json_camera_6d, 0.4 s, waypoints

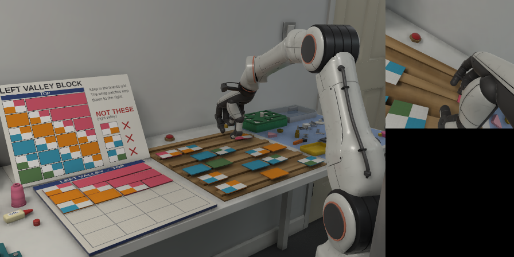R 129 23 1401, -2 96 29, -42 -27 87, 34, tips 22 28 161, 22 105 162, 9 62 105, -14 57 94, -30 55 85. Base. Camera 479, 2 -95 -30
{"arm": {"position": [0.129, 0.023, 1.401], "rotation": [-0.909, 0.105, -0.402, -0.416, -0.266, 0.870], "gripper": 0.034, "thumb": [0.022, 0.028, 0.161], "index": [0.022, 0.105, 0.162], "middle": [0.009, 0.062, 0.105], "ring": [-0.014, 0.057, 0.094], "little": [-0.030, 0.055, 0.085]}, "base": [0.000, 0.000, 0.000]}

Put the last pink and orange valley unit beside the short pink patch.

{"arm": {"position": [0.192, 0.011, 1.473], "rotation": [-0.926, 0.105, -0.362, -0.377, -0.266, 0.887], "gripper": 0.034, "thumb": [0.022, 0.028, 0.160], "index": [0.022, 0.105, 0.163], "middle": [0.009, 0.062, 0.105], "ring": [-0.014, 0.057, 0.094], "little": [-0.030, 0.055, 0.084]}, "base": [0.000, 0.000, 0.000]}
